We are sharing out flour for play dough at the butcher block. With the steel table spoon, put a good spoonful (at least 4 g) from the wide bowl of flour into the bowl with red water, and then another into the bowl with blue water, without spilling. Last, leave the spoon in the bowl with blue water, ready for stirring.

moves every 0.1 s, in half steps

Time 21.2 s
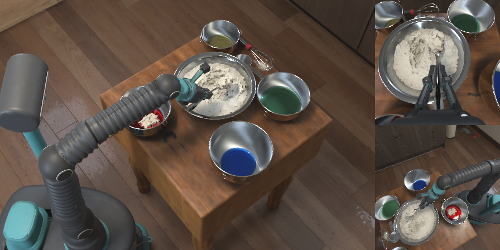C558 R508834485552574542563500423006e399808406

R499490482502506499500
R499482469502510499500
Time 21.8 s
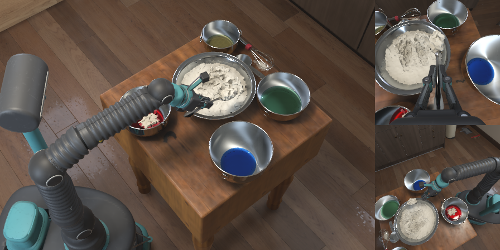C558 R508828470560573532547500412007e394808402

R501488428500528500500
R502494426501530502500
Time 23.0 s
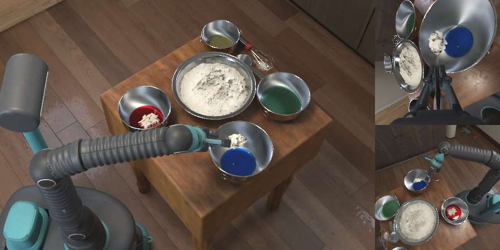C558 R512827436543576549489558420006e394808402

R504500486568526524500
R504500491567528522500
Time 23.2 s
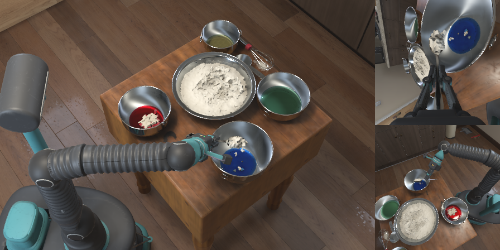C558 R512828435542565563476575438006e393808402

R505500493567530522500
R503502494565532523500
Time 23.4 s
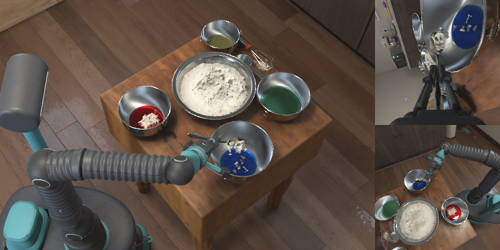C558 R513828434545552573463585462006e392808402

R502504495563532522500
R501502497554528518500
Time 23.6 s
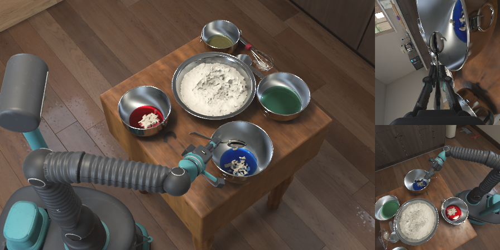C558 R513828434550539577453587487006e389808403

R502502499542524513500
R502502499531518510500
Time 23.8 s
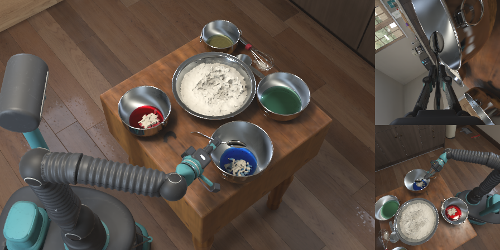C558 R513828434555530578448586503006e387808403

R500500500520512507500
R500500500509506504500
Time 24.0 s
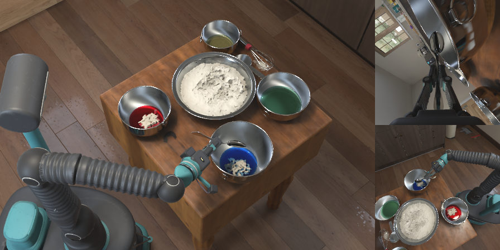C558 R513828434557527578446584510006e385808404

R501500502503502501500
hold
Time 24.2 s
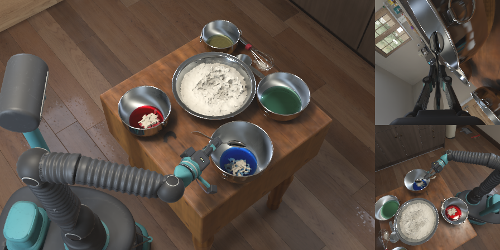C558 R513828434557526578446584511006e385808404

hold
R499500498490496499500
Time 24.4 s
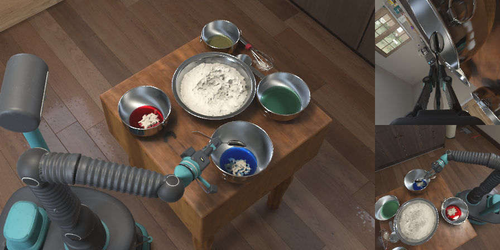C558 R513828434557527578446584510006e385808404

R501502497478490498500
R503506498461482496500
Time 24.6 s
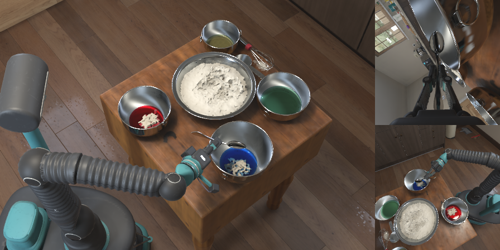C558 R513828433555532577447585503006e386808403

R506510499445476496500
R509512500436472499500
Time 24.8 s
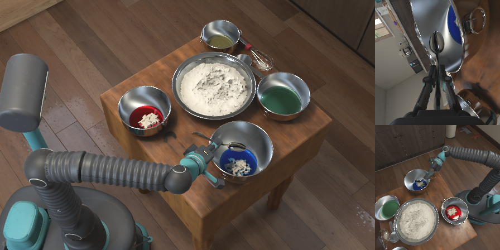C558 R514830433547551572450583475006e390808403

R512514500432470501500
R513516502430468502500
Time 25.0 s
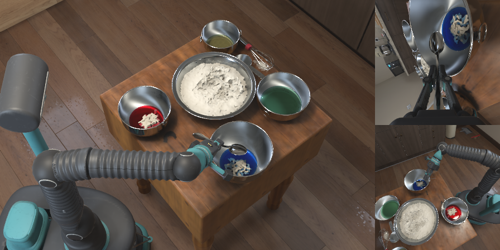C558 R515831433541564565452576455006e396808402

R514518504429468505500
R516522505431470508500
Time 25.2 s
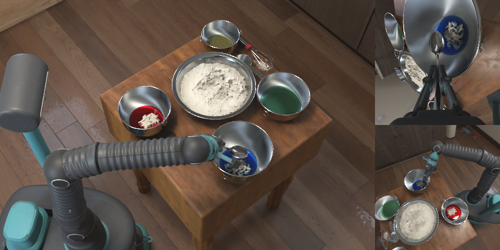C558 R517834434530583546460555427006e404808402

R517524506435470511500
R518524508439470513500
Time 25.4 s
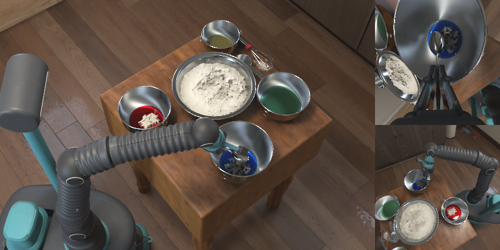C558 R518835434524591532465540415006e412809404

R519526510443472518500
R521526509452476520500
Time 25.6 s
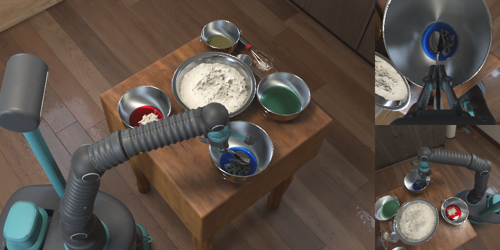C558 R521839436514598510474513404006e421812408

R522526506463480520500
R517524502480488513500
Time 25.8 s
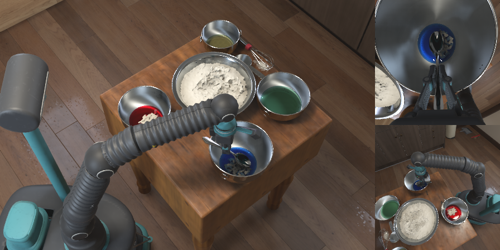C558 R524842436507600499480500402006e430815412

R512520500495496507500
R506512499
